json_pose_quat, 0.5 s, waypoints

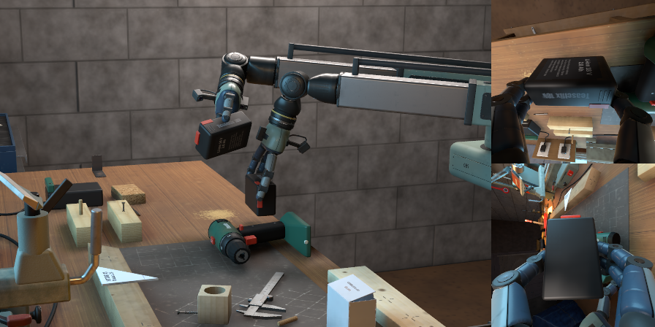R 782 -184 232, 35 80 -48, 2 -52 -85, 68, tips 0 -44 145, 12 41 147, -12 40 146. L 687 -227 98, 32 -13 -94, 19 98 -7, 109, tips 0 60 148, 12 -67 146, -12 -64 147. Camera 1273 1494 542, -30 -93 -21, -95 31 0
{"right": {"position": [0.782, -0.184, 0.232], "rotation": [0.481, -0.858, 0.079, -0.162], "gripper": 0.068, "thumb": [0.000, -0.044, 0.145], "index": [0.012, 0.041, 0.147], "middle": [-0.012, 0.040, 0.146]}, "left": {"position": [0.687, -0.227, 0.098], "rotation": [0.165, 0.089, 0.981, -0.049], "gripper": 0.109, "thumb": [0.000, 0.060, 0.148], "index": [0.012, -0.067, 0.146], "middle": [-0.012, -0.064, 0.147]}}

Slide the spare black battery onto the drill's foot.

{"right": {"position": [0.782, -0.176, 0.237], "rotation": [0.504, -0.845, 0.059, -0.168], "gripper": 0.053, "thumb": [0.000, -0.014, 0.139], "index": [0.012, 0.015, 0.142], "middle": [-0.012, 0.015, 0.142]}, "left": {"position": [0.686, -0.227, 0.061], "rotation": [0.165, 0.089, 0.981, -0.050], "gripper": 0.105, "thumb": [0.000, 0.061, 0.148], "index": [0.012, -0.068, 0.146], "middle": [-0.012, -0.065, 0.147]}}
